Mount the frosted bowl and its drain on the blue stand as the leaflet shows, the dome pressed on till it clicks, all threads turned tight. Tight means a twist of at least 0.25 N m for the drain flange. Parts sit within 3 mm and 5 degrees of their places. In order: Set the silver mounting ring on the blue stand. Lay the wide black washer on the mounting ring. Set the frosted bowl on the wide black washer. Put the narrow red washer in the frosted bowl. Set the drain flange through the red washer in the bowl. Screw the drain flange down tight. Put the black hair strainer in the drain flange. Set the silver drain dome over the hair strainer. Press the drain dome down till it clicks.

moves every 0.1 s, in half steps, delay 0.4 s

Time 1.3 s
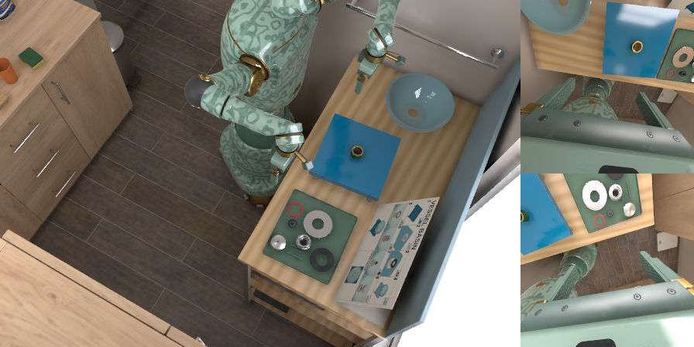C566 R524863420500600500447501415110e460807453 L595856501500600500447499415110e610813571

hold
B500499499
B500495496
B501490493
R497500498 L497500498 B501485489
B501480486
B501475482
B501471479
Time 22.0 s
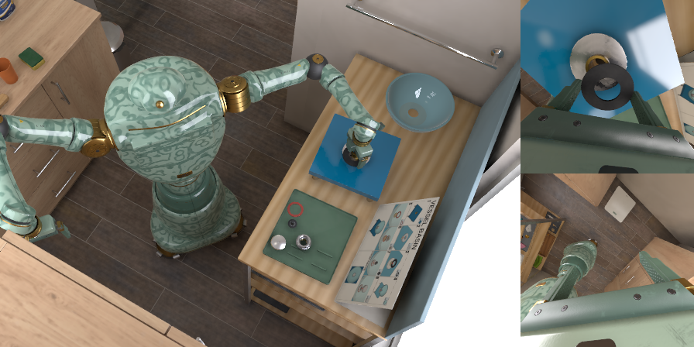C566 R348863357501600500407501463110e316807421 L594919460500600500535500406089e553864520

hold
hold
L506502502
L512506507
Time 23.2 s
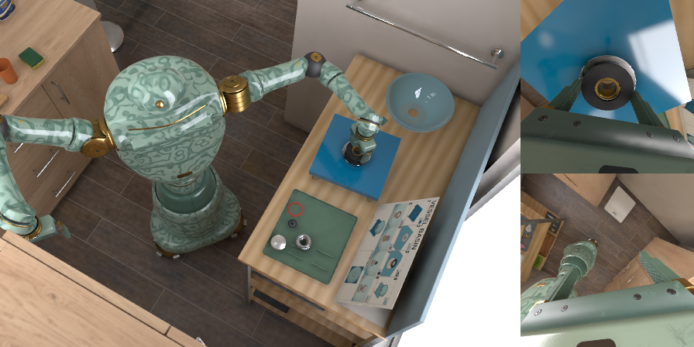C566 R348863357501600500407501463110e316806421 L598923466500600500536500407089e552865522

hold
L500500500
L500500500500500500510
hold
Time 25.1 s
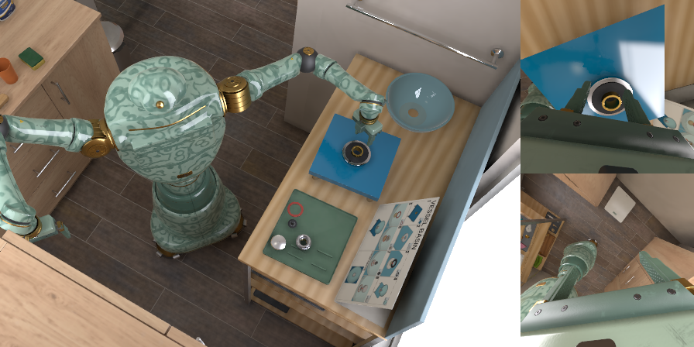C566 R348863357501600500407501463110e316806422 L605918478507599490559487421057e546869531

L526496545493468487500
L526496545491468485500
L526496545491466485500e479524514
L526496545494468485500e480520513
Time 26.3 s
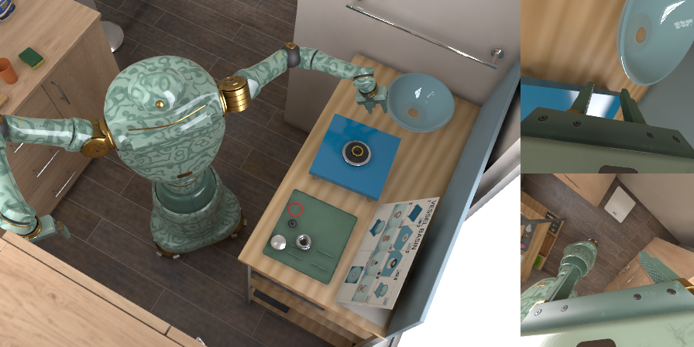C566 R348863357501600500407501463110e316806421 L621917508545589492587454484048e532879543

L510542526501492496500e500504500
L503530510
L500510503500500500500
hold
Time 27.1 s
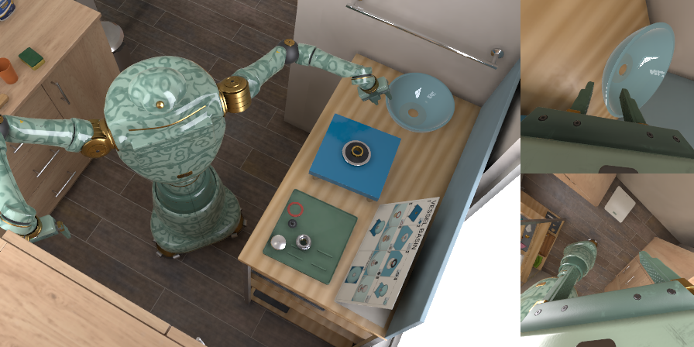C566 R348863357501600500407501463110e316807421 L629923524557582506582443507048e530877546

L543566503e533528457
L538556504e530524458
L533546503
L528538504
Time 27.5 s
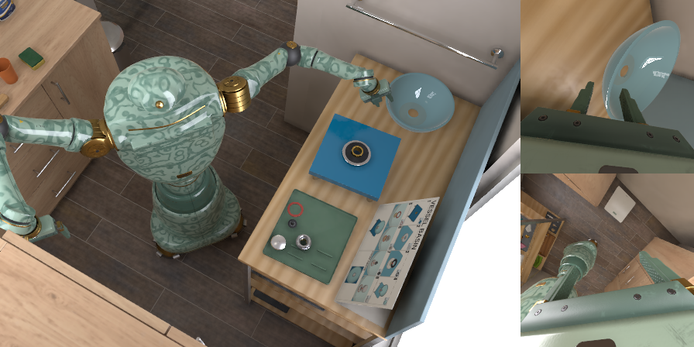C566 R348863357501600500407501463110e316807421 L633929524557582506582443507048e533878543

L523530503
L512514501
hold
hold
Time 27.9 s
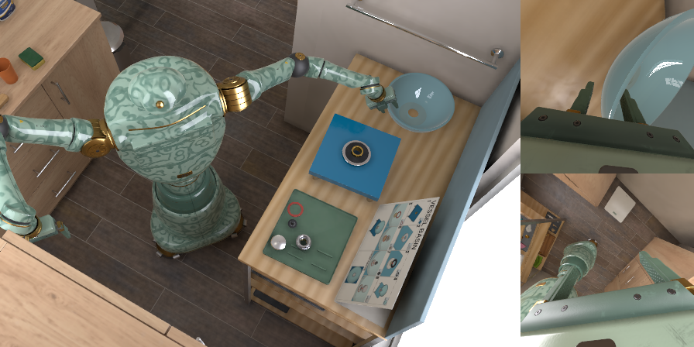C566 R348863357501600500407501463110e316806421 L641941525557582505582443507048e540883534

L500500500500500500460
L500500500500500500460
L500498500500500500460
L499498502500500500483
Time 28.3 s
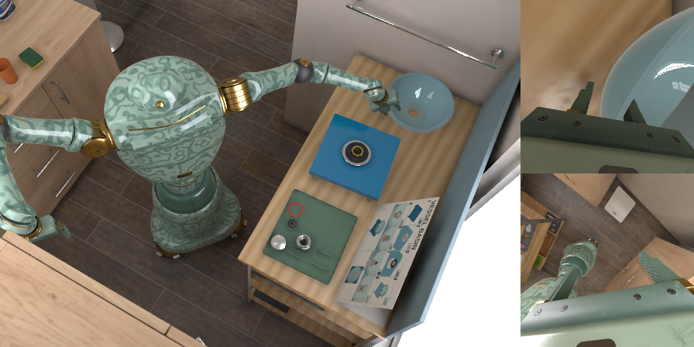C566 R348863357501600500407501463110e316806421 L644945525557582505582443507048e543884530

hold
hold
hold
hold
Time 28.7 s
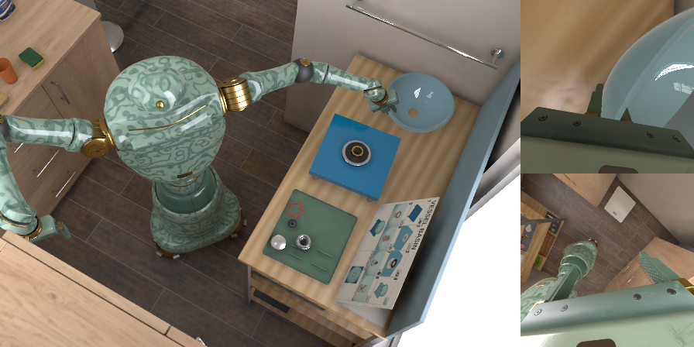C566 R348863357501600500407501463110e316806421 L644946525555583505583444507016e543884529

L504486501502502481500
L506474499502502471500
L508456499502502468500
L510436497503500467500
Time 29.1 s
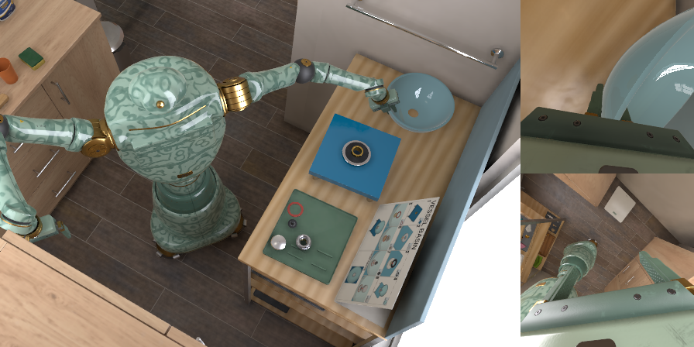C566 R348863357500600500407501463110e316806421 L644946525554584505584446508016e544883529

L507426498e472508529
L504432498501502476500e478504526
L500440500e475502526
Le480506520
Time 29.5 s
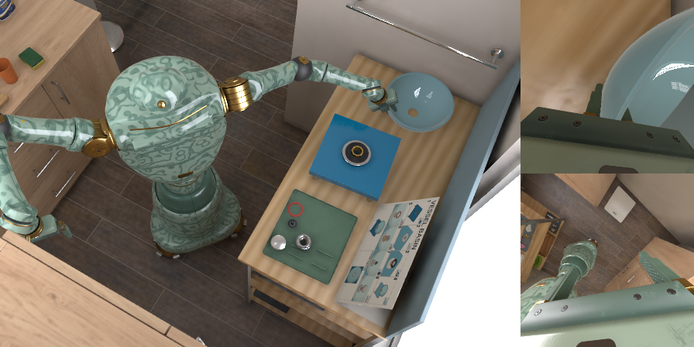C566 R349862357500600500407500463110e316807421 L644944525559581505580441507020e541884532

hold
hold
L485458491502508484500
L465436483502520481500
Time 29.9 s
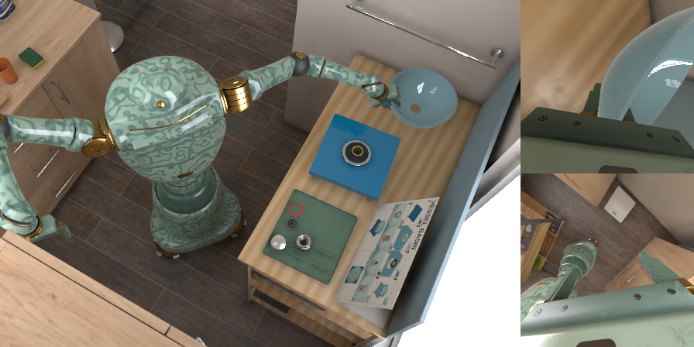C566 R349862357500600500407500463110e316806422 L644934525563577505577436507023e539881536

L456428476500530480500e448512548
L454438477499532482500e448518541
L457448477499534484500e451508538
L459452478498534483500e453506535
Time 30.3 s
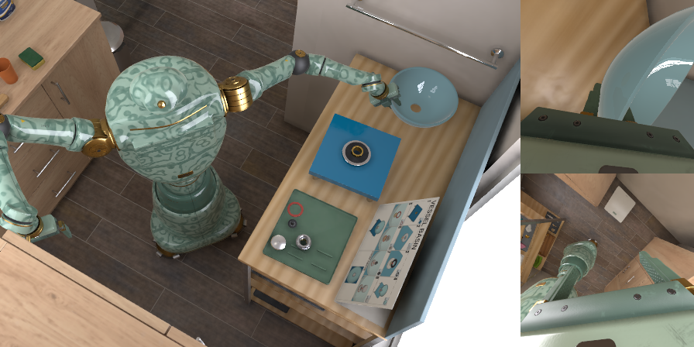C566 R349862357500600500407500463110e316807421 L643932524563578504577437505024e538880538

L459452478498534483500e457506530
L456450479496532482500e459508527
L454452477493532482500e458510525
L457458477492532484500e460510522
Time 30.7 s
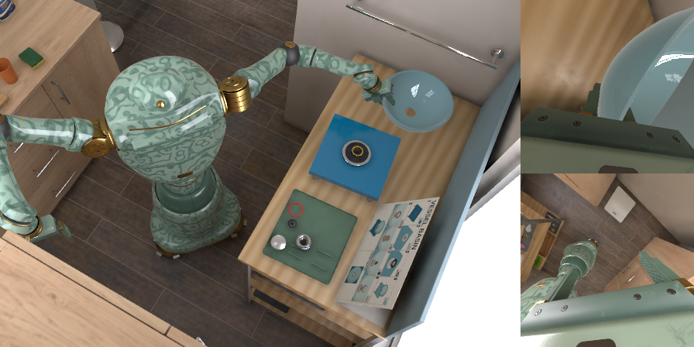C566 R348862357500600500407500463110e316806421 L634922518562577487576436486025e530878546

L457462477492532484500
L454464477491532485500
L451464478490532487500
L451464478490532487500
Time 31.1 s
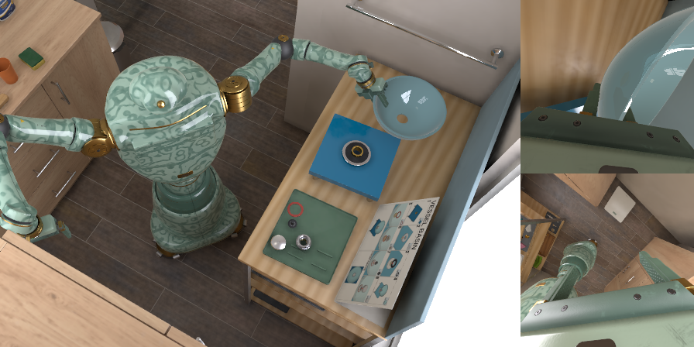C566 R348863357500600500407500463110e316806421 L625916512557576470568436465025e524876551

L453466476487532487500
L451468478486532489500
L451468478486532489500e474526508
L450470477486534492500e482526504
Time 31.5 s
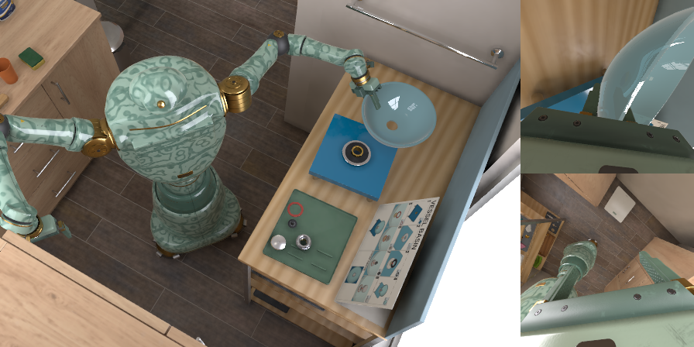C566 R349862357500600500407500463110e316806421 L616912507547576456556435448025e520873553

L448472475483534492500e481522505
L446476476482532494500e480516507
L444482477484528495500e480518507
L446484476482522497500e477520507
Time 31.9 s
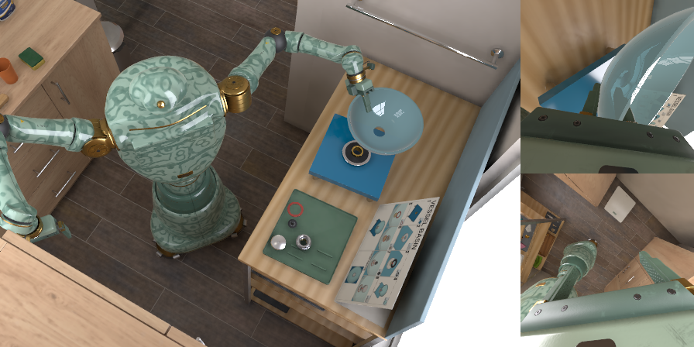C566 R349863357500600500407500463110e316806421 L606909502535576445540435435025e518872555

L455490480482514497500e474524508
L467490484482508497500e475526506
L478490493481502498500e479526504
Le483526502
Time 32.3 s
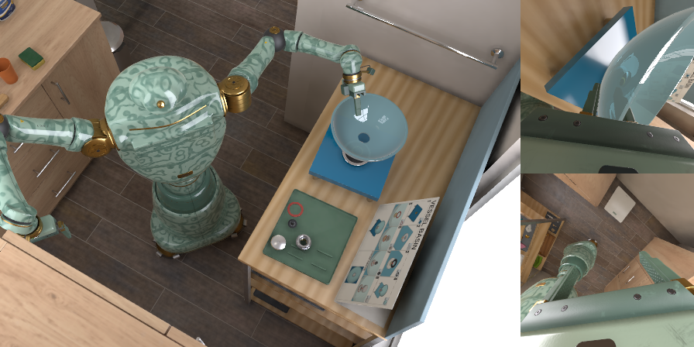C566 R348862357500600500407500463110e316806421 L596908497519576438522435427025e517871555

hold
L496482499478500496500
L494482498475500496500
L496482499476500494500
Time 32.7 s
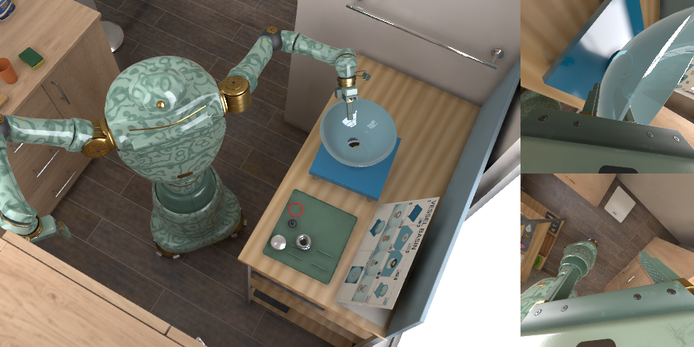C566 R348863357500600500407500463110e316806421 L589909494514576437516435425025e515872556

L496484499481498495500
L496484499
L497484498482500497500
L505488486484502498500
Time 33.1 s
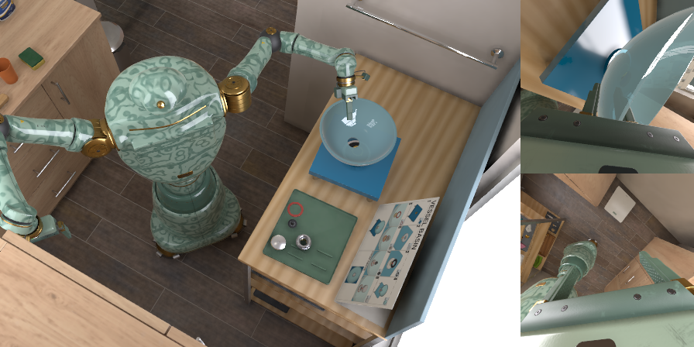C566 R348863357500600500407500463110e316806421 L589909494514573433515432429025e514874556

L514494475487500497500
L518496473490500497500
L516494477490502497500
L507492488
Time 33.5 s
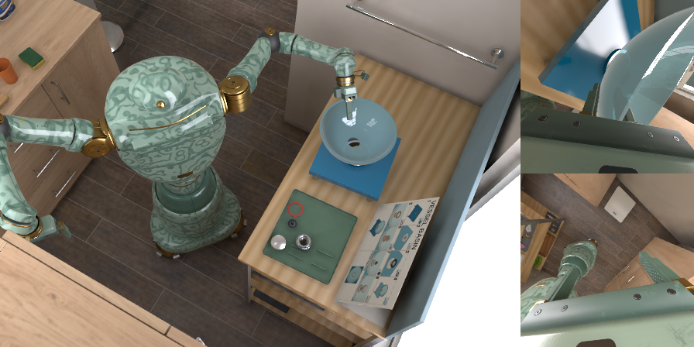C566 R348863357500600500407500463110e316806421 L589909494515572432516431430025e513875557

L498494496
L494498501
L494500501
L496500499
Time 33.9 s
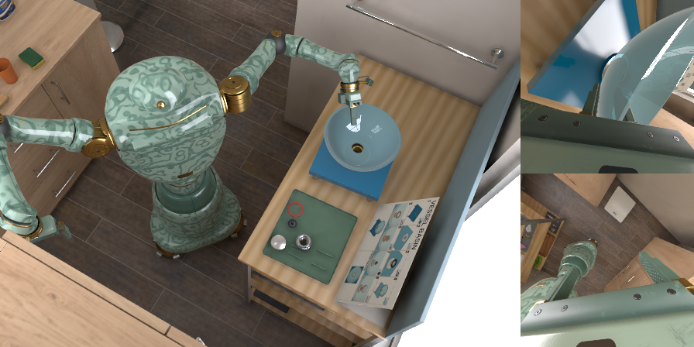C566 R349863357500600500407500463110e316806421 L594912489514574435516433427025e519874554

L496498499
L494496501485500496500
L496492499487500497500
L496490499
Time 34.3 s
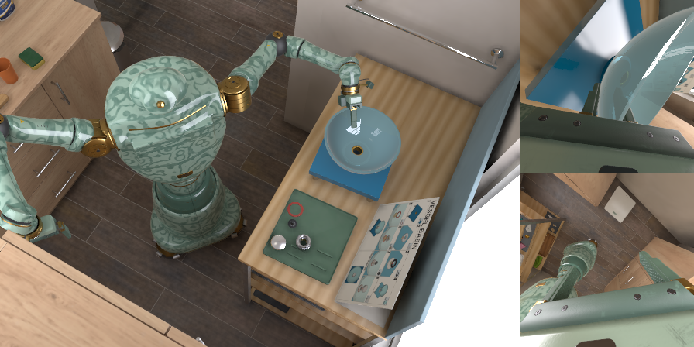C566 R348863357500600500407500463110e316806421 L594915489514574435516433427025e519875553

hold
L497490500488500499500
hold
L497500498504500501523
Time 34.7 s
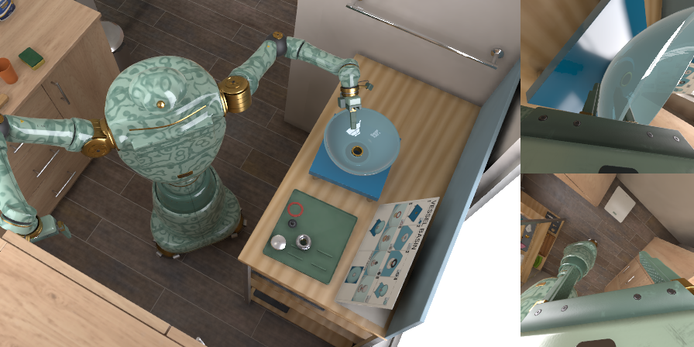C566 R348863357500600500407500463110e316806421 L594917489514575435516433427025e519876553

hold
hold
hold
hold
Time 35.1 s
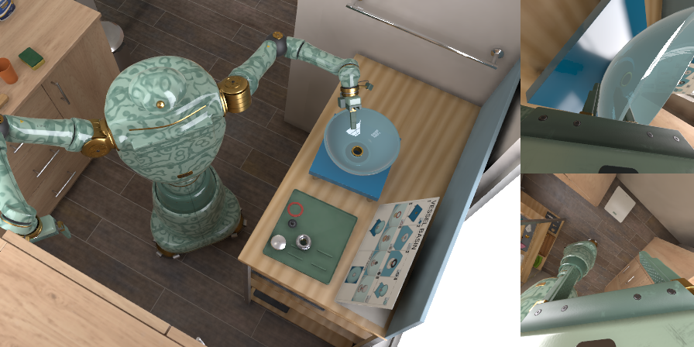C566 R348863357500600500407501463110e316806421 L594917489514574435516433427025e519876553

hold
hold
L494474521
L490448543
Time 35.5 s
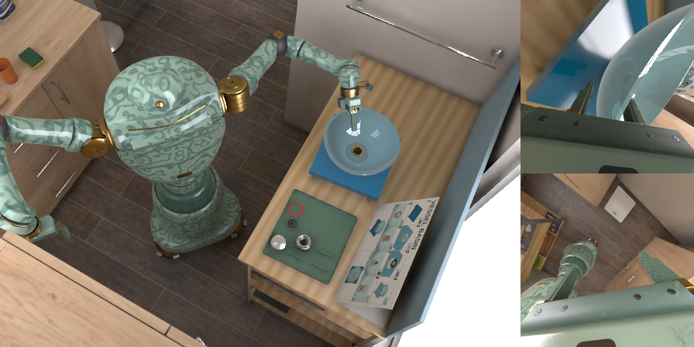C566 R348863357501600500407501463110e316807421 L594917488514576437516435426048e520875553

L486428557e473470519
L478420554500502500500e474470518
L464424518504506501500e479466514
L450432477509512502528e491462508
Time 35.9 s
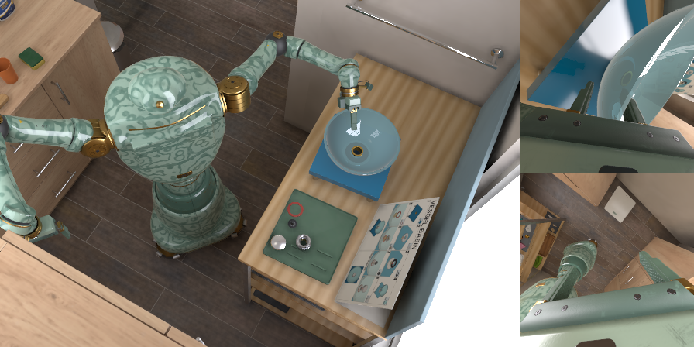C566 R348863357501600500407501463110e316807421 L593917488514576436516435426048e519874554

L440452446515522504500e508464499
L436470433518528503500
L438488430522530501500
L441498429520530500500
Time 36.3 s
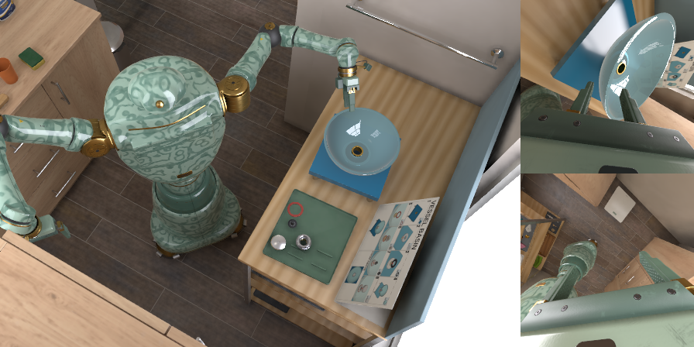C566 R348863357501600500407501463110e316806421 L588899499513576437515435425048e513867558

L442502428520532500500e543474477
L444504429520530500500e550480471
L448506427520530497500e557480463
L449508425519530495500e563484455
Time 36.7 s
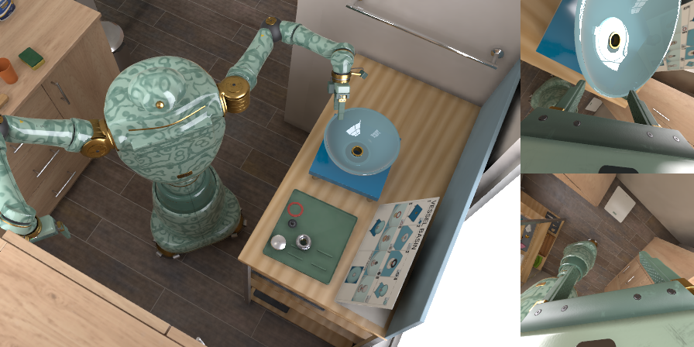C566 R348863357501600500407501463110e316807421 L575892486502584446501446416076e516859557

L452510425519530495500
L455514425519530495500
L457534424518530493500
L462552428516528492500
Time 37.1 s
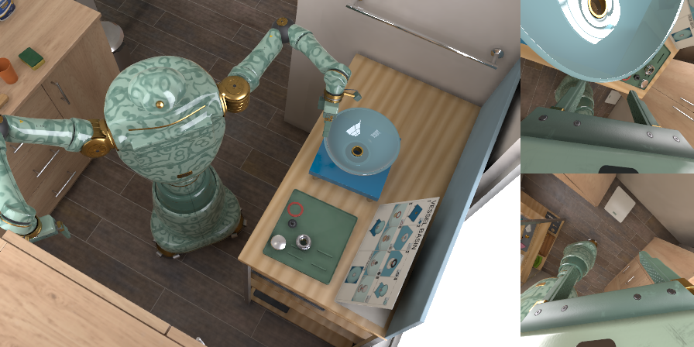C566 R348863357501600500407501463110e316807421 L563893470492592461481460410076e527854550

L465564430515526491500
L469568433515526491500
L471570432513526490500
L474570432513524490500
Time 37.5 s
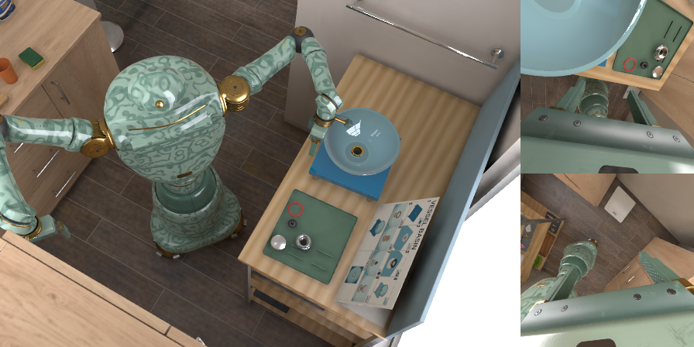C566 R348863357501600500407501463110e316806421 L553897454489597477459475412076e542851536

L475570430510524490500
L478570430510522490500
L480568434506516492500
L480566437504510495500
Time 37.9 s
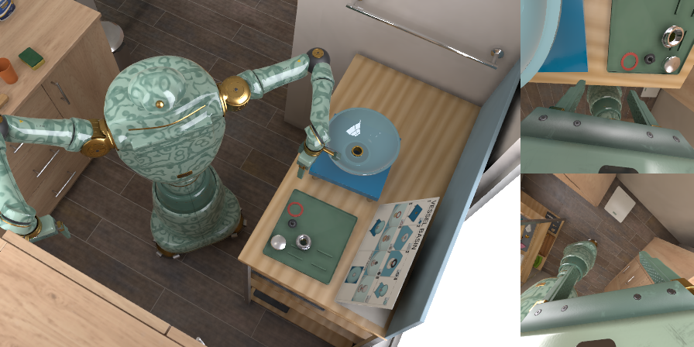C566 R348863357501600500407501463110e316806421 L547912439493599491441488420076e555856516

L485560453
L492550471e498518466
L500528487
hold
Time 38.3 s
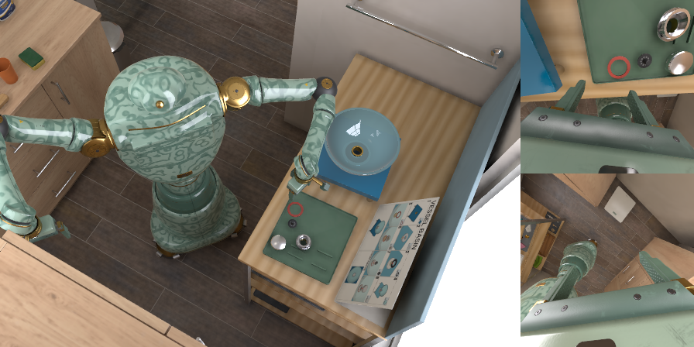C566 R348863357501600500407501463110e316806421 L542928424499600500429499429076e560866494

hold
hold
hold
hold
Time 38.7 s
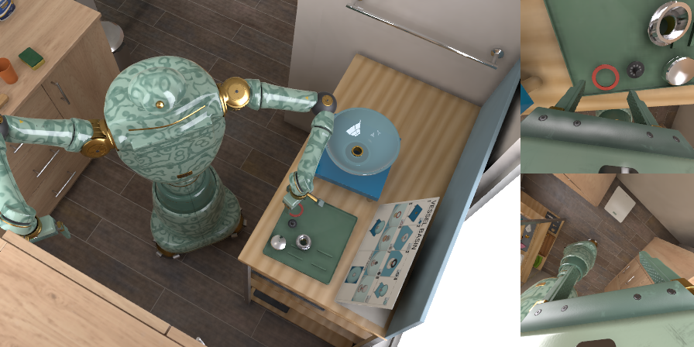C566 R348863357501600500407501463110e316807421 L540938416499600501428500431076e560871484

L500524503
L501548506500500497500
L501552506
L500544503
L500536503
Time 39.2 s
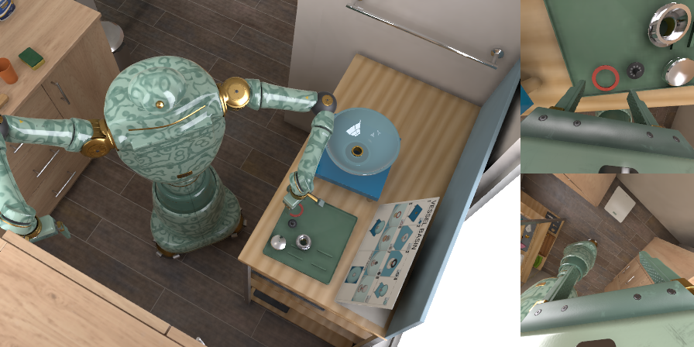C566 R348863357501600500407501463110e316806421 L540938416499600500428500431076e560871485

L499526502
L499514502
hold
L500504500500500500479
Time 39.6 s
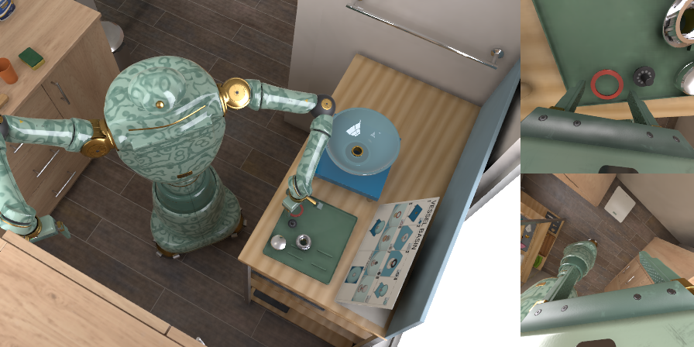C566 R348863357501600500407501463110e316806421 L540949417501600500428501431076e559875484

hold
hold
hold
hold
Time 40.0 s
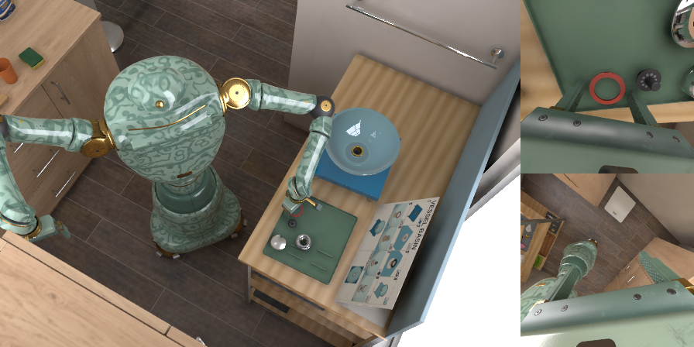C566 R348863357501600500407501463110e316806421 L540952417501600500428500430076e559876484

L500504500500500500493
L500504500500500500504
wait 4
L500472500
L503438502
L513414513500496500500
L524404521500492500500
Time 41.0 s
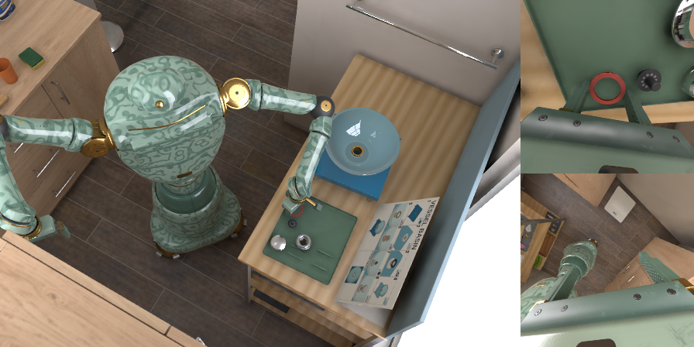C566 R348863357501600500407501463110e316806421 L540952417500600500428500431061e559876484

L537402531502484501500
L546408538502476501500
L551412545503470500500
L551412545503468500500
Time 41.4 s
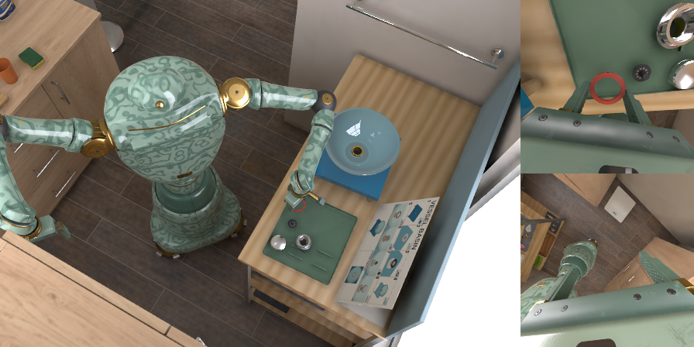C566 R348863357501600500407501463110e316806421 L542938419501600499429500429061e560871487

L551410545500468500500
L551412545500468500500
L553424546501466498500
L557438547503464500500
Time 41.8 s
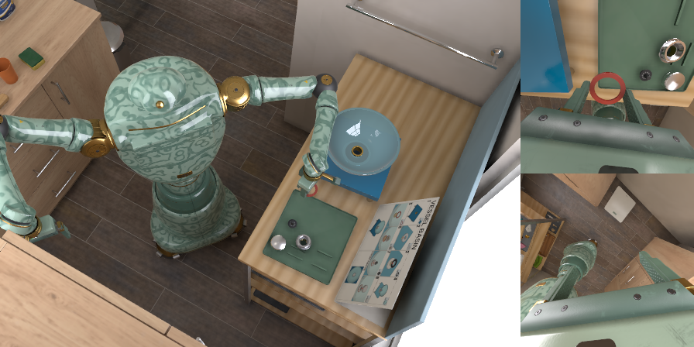C566 R348863357501600500407501463110e316806421 L552918427500600500443500418061e560863498

L561462549503464500500
L561484552500464500500
L561498552500462500500
L561504552501462498500
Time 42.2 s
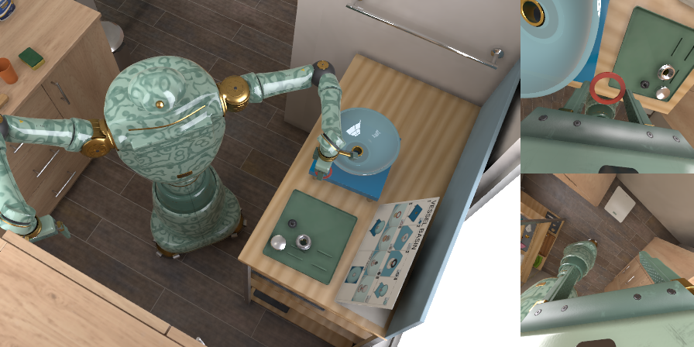C566 R348863357501600500407501463110e316806421 L563901437500600499465500406061e558858507

L561518552501462498500
L558534552501462498500
L558552550500466497500e490504523
L556566548498470499500e493512519
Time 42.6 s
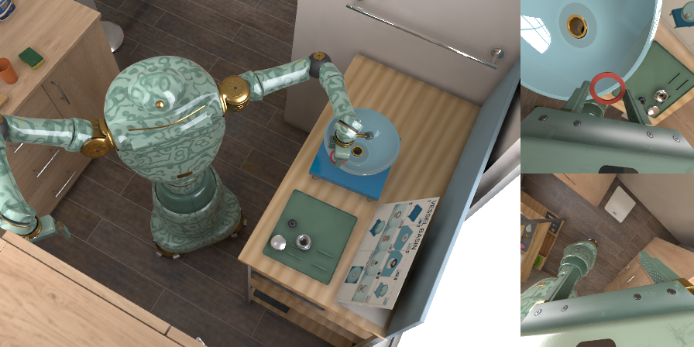C566 R348863357501600500407501463110e316806421 L576898448500600500493500400061e555856515

L548564542498478499500e493510515
L537558534500488500500e496500505
L524550524e501500498
L516540512e500504500
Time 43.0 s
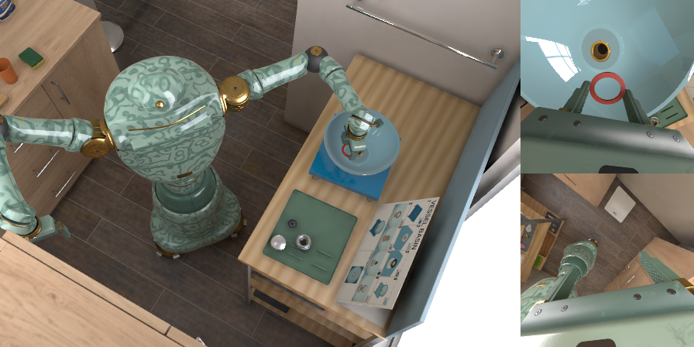C566 R348863357501600500407501463110e316807421 L589907459500600500519500402061e553855521

L506520505500500497500
L500506503
hold
hold
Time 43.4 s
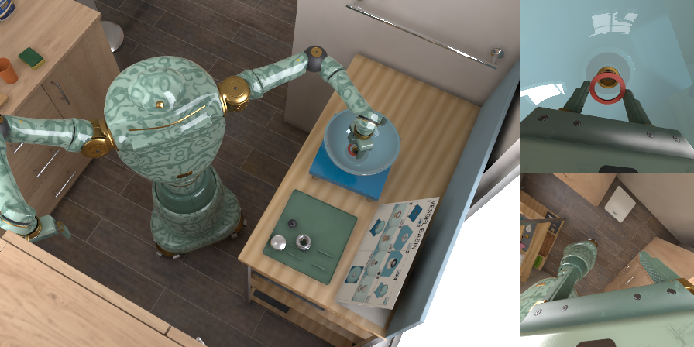C566 R348863357501600500407501463110e316807421 L596919465499600500527501404061e552856522

L508504503
L514508505
L509510505
L502510501
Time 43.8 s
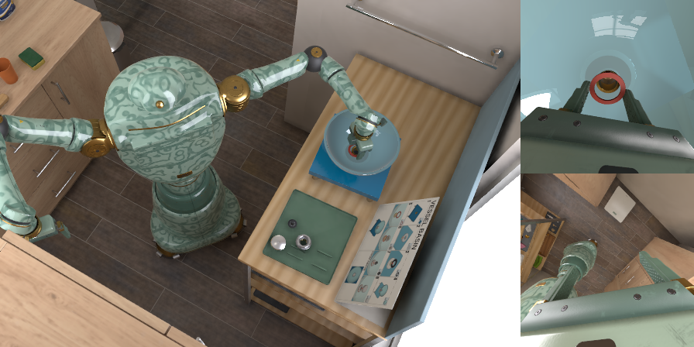C566 R348863357501600500407501463110e316806421 L596921466501600500528500404061e552857522

L500508500
L500506500
L500504500
hold
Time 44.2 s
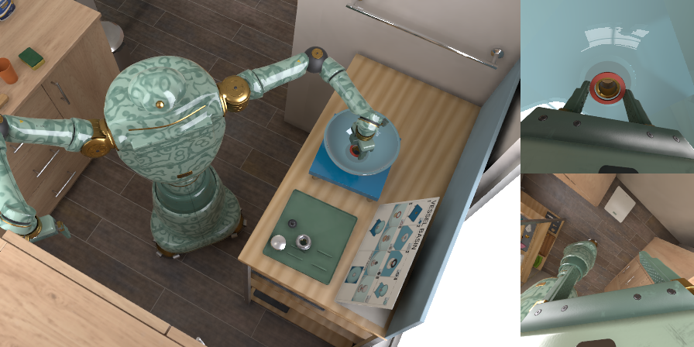C566 R348863357501600500407501463110e316806421 L598922466500600500528500404061e552857522

hold
L500500500500500500510
L500500500500500500507
hold
hold
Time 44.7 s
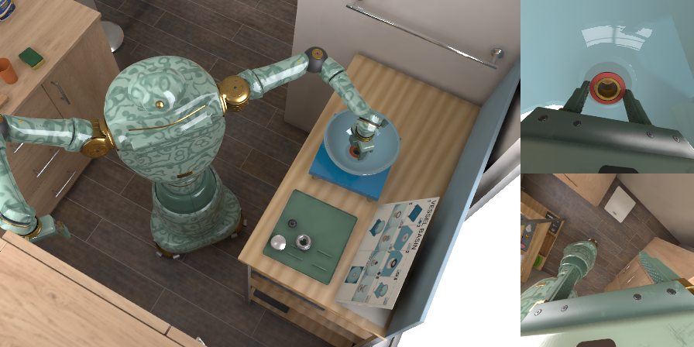C566 R348863357501600500407501463110e316806421 L598924466501600500528500404061e553857521

hold
hold
L495470494
L489438484500498500500
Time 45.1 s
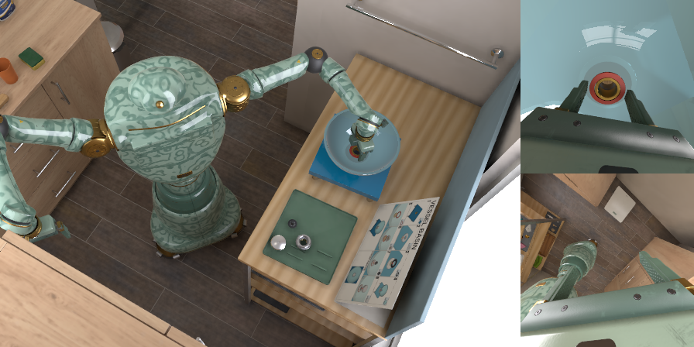C566 R348863357501600500407501463110e316806421 L598924466501600500528500404068e553857521

L478424466500488500500
L468426447500478500497
L460430437502472501500
L459440435502468501500
L459452433500464500500
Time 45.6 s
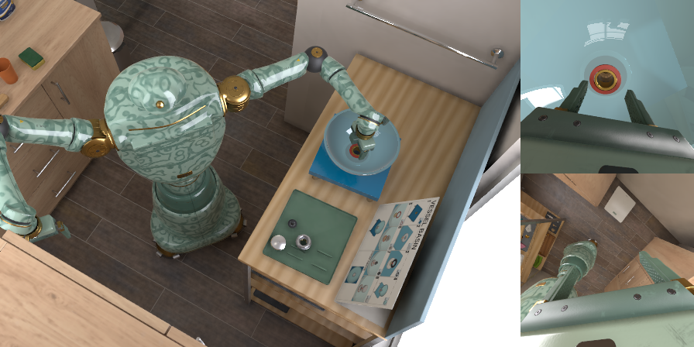C566 R348863357501600500407501463110e316806421 L597915464501600500529500404068e552856522

L459466433497462500500
L459484435499464502500
L459498435500466500500
L459508435500466500500
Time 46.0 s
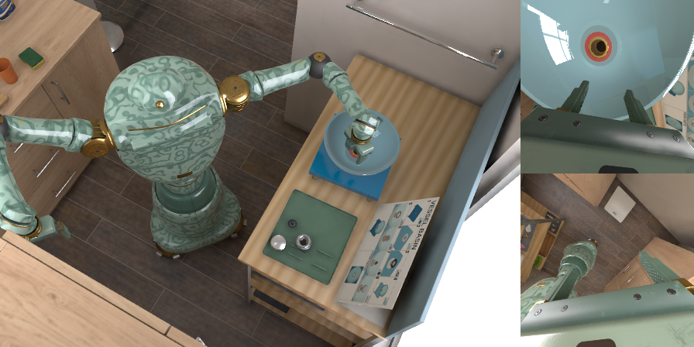C566 R348863357501600500407501463110e316806421 L588901450500600501549500413065e555856515

L459518435500464500500
L459530435500464500500
L460538437497466500500e507510452
L460542437497464500500
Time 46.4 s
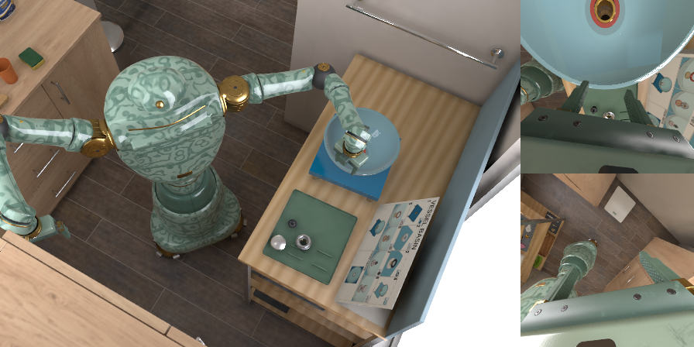C566 R348863357501600500407501463110e316806421 L580898436500600500571500429065e559858505

L459542435498464499500
L458544437500464500500
L459542435497464500500
L460542437497466500500
